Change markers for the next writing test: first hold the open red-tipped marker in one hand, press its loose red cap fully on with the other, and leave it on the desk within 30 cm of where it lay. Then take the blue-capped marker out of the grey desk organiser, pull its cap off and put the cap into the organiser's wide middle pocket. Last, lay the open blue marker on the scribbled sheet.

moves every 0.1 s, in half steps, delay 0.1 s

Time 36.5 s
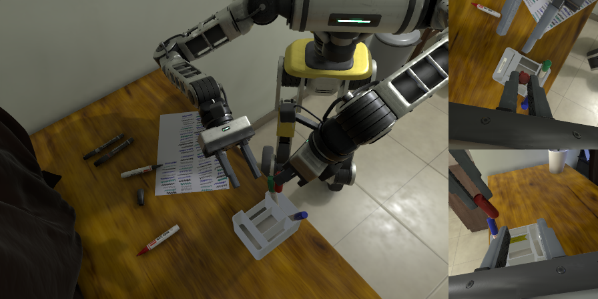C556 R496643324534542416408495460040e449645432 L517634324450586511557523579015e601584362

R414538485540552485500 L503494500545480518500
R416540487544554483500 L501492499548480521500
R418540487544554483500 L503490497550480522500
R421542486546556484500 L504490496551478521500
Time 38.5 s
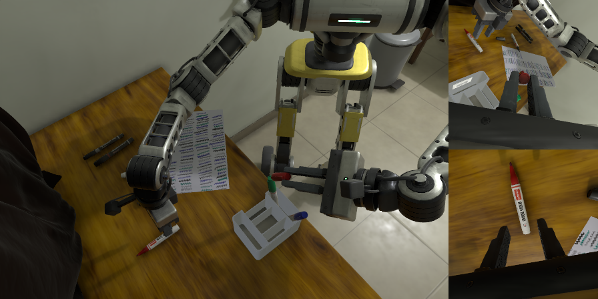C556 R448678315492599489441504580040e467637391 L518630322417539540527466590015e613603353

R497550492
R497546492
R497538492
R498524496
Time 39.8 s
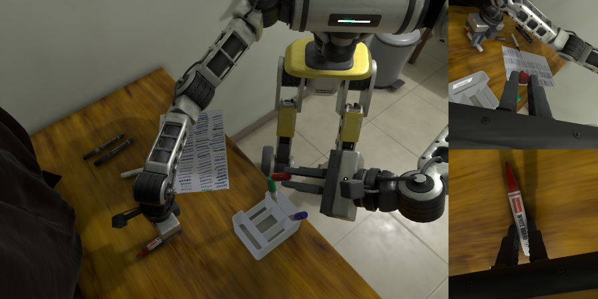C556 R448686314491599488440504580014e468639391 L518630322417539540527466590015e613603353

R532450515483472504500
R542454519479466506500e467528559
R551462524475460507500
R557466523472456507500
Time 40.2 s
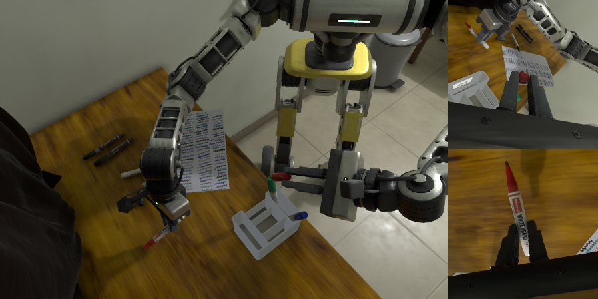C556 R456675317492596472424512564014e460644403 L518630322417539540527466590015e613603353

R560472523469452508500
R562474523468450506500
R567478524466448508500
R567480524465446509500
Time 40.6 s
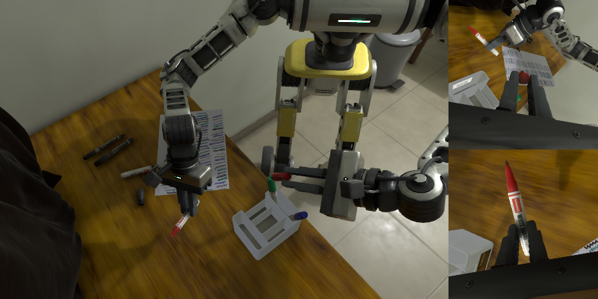C556 R469669323501586449406518529014e453647419 L518630322417539540527466590015e613603353

R568480526465446509500
R569480524466446508500
R569482524466448508500
R569482524466450508500
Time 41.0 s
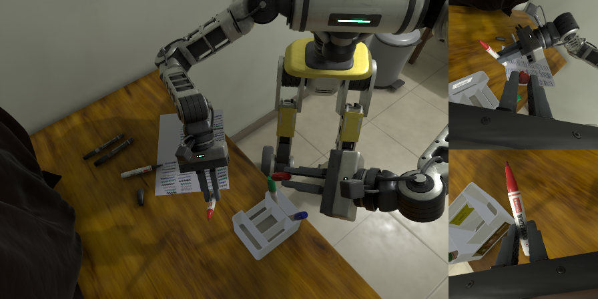C556 R484665329520571432402513485014e449645432 L518630322417539540527466590015e613603353

R569480524469454508500
R565480520472456507500
R556480515475460507500
R547480510476464506500
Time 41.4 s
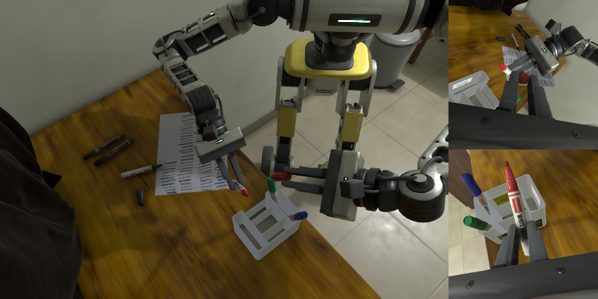C556 R498661334541557428413500451014e448644438 L518630322417539540527466590015e613603353

R537480503483472504500
R525480498489482504500
R514486496493490502500
hold
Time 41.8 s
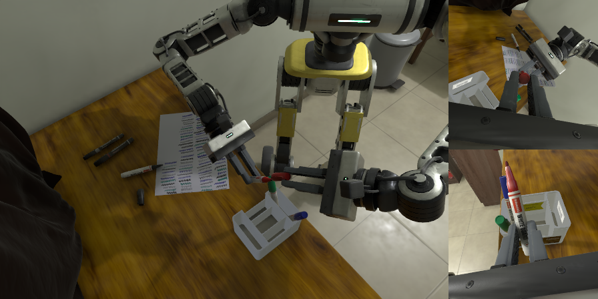C556 R505656334552550430423491437014e449645437 L518630322417539540527466590015e613603353

hold
L503504500500498503500
L506510502500498506500
L502516504
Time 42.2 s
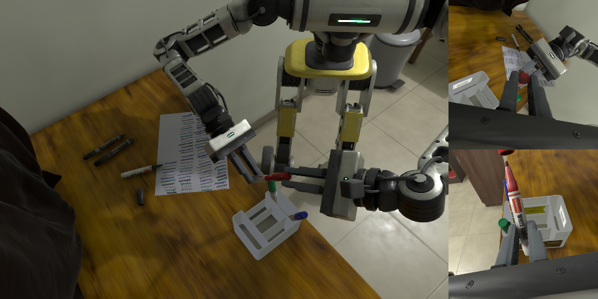C556 R506656334552549430424491436014e449645437 L519631322416538539527467590015e615604352

L493518507
L488518511
L491516510
L492514509
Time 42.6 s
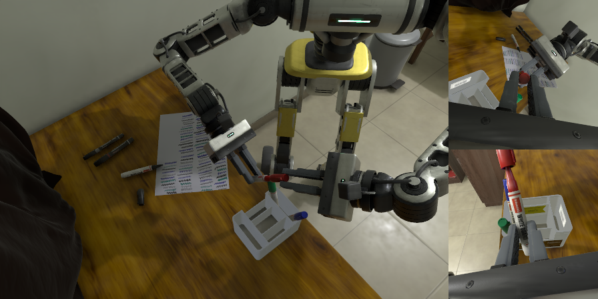C556 R506656334552549430424491436014e449645437 L517635324416537539527467590015e615606352

L492514506
L492514506
L493512507
L495508506
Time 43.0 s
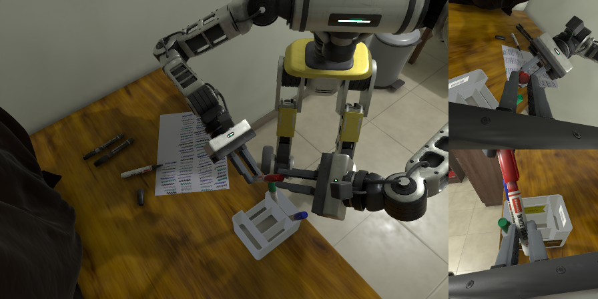C556 R505657334552550431424491436014e448645437 L516637325416537539527467590015e615607352

hold
hold
R504494498499500499500 L501494501495500493500
L504486498491500489500
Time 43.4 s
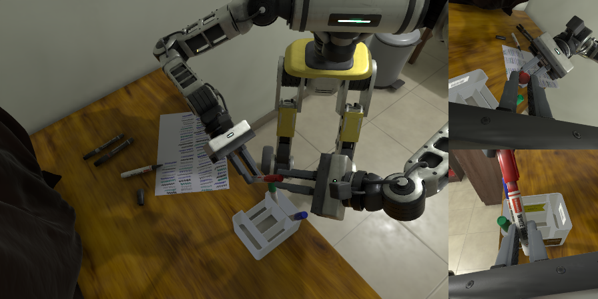C556 R506657334552550431424491436014e448645437 L516637325416539538526467591015e615606352

L501486499491500489500
L497492500494500492500
L496498502496500496500
L497502503
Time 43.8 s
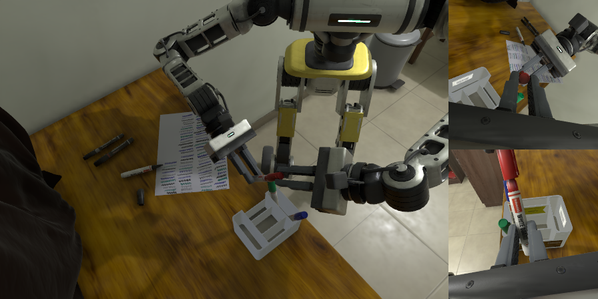C556 R506656334552549430423491436014e449645437 L516635325419546536524471593015e614601353

R500502500 L497506503
L497506503
L499506501
L501506499
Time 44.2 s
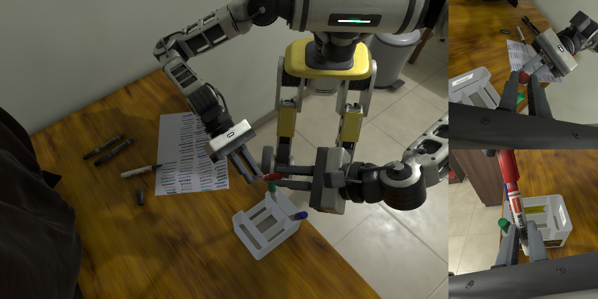C556 R506656334552549430424491436014e449645437 L515636325419546536524471593015e614602353

L504506496
L505508494
L505508497503500503500
L503508497506500505500
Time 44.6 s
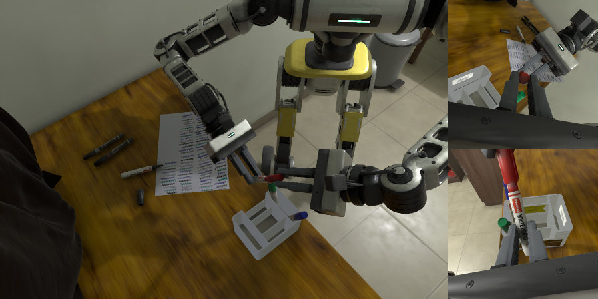C556 R506657334552550431424491436014e449645436 L516637325418544537525470592015e614604352

L501506499505500507500
L497506500505498507500
L496504502504498504500
L496502502503500503500
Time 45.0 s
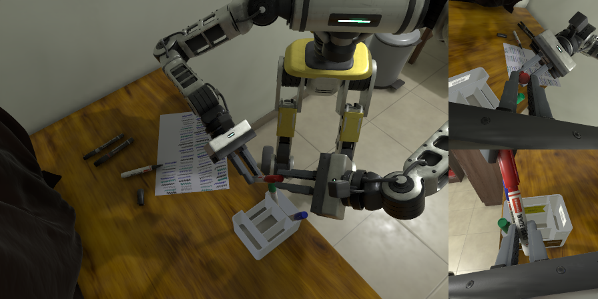C556 R506656334552550431424491436014e449645437 L516638325416538538526467591015e615607352

L497500503
hold
hold
hold
R501498499 L499502501501500501500
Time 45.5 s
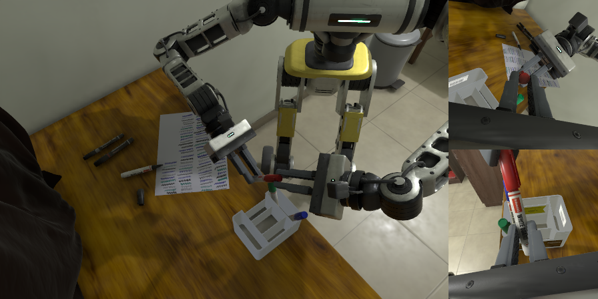C556 R506656334552549430424491436014e449645437 L515639326416538539527467590015e615607352

R503496497 L497506503
R504494496 L495508503
R505490497 L493508507
R507488495 L491512510
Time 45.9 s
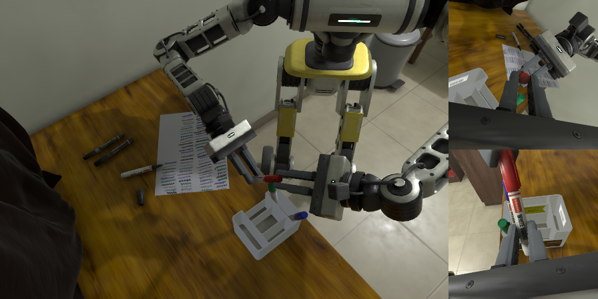C556 R506656334552551431423491436014e449645436 L515639325415537538527467590015e615608352

R508486494 L489514512
R509482492 L488518513
R511480491 L488520516
hold
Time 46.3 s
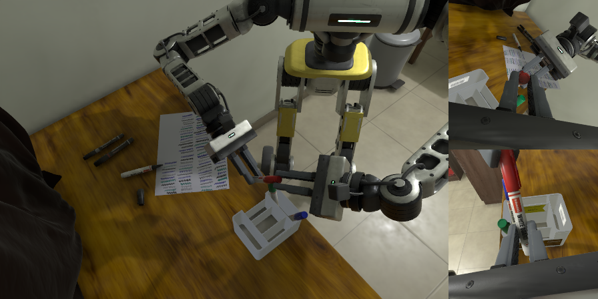C556 R506656334551552432423492436014e449645435 L515639325415536538526467591015e616608352

L488518516
R505486497 L490514515
R503492500 L494508510
R499498501 L498502506
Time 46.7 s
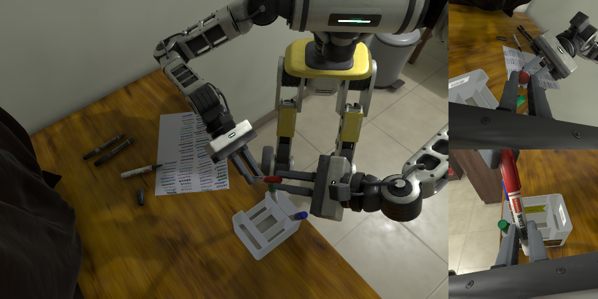C556 R506656334551551431423491436014e449645436 L515639325415536538527467590015e615608352

R497504503 L501498501
L503496500
hold
R496504502 L503496497500500500500
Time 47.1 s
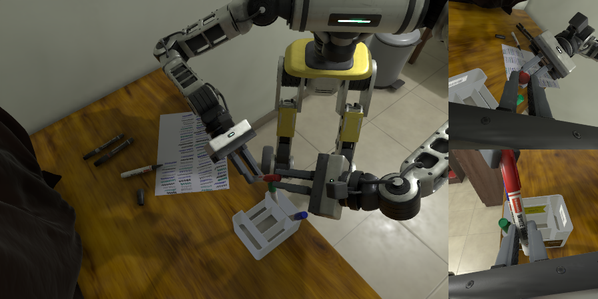C556 R506656334552549430424491436014e449645437 L515639326416537539527467590015e615608352

hold
L500500500
hold
hold
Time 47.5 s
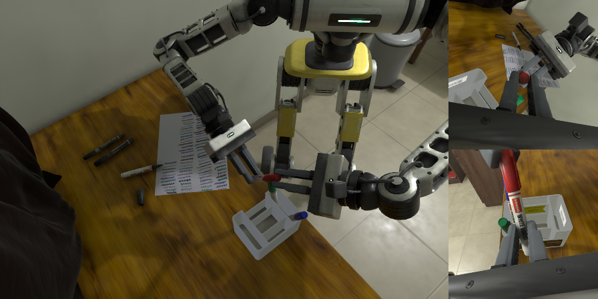C556 R506656334552549431424491436014e448645437 L515639326416537539527467591015e615608352

hold
L501498499500500500526
hold
hold
hold
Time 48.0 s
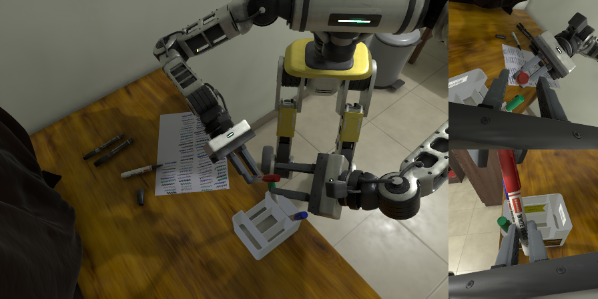C556 R505657334552549430424491436014e448645437 L515639326416537539527467591041e615608352

L501500499
L511494494
L523488489
R490508499507510498500 L533484484
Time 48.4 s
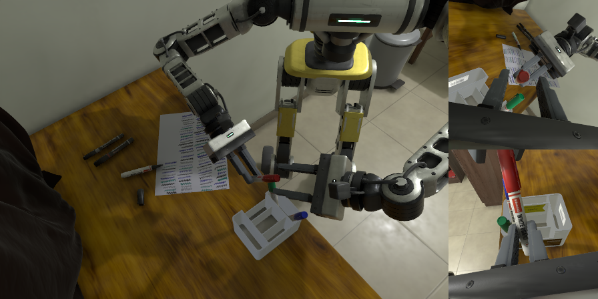C556 R505657334552549430424491436014e448645437 L517638325416537539527467591041e616607352

R476518500514522496500 L538482481500500500496
R459524495520530496500 L545484476498498490500
R443526489524534494500 L555488471494494476500
R434526481528540493500 L556512467492492466500
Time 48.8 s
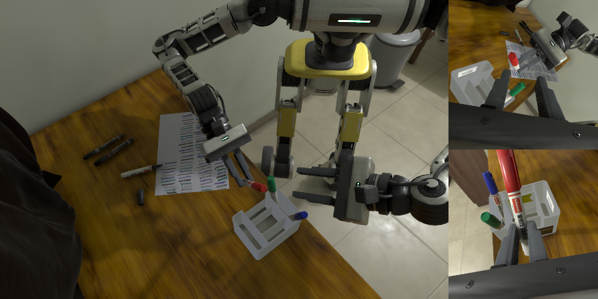C556 R497661333539558429412501453014e448644438 L527634320418545536522467592037e622602352

R429524477529544494500 L553546464490490460500
R429522475532548494500 L536566471489488455500
R428522476534550492500 L519570482487488457500
R429520477534550492500 L502560494489490461500
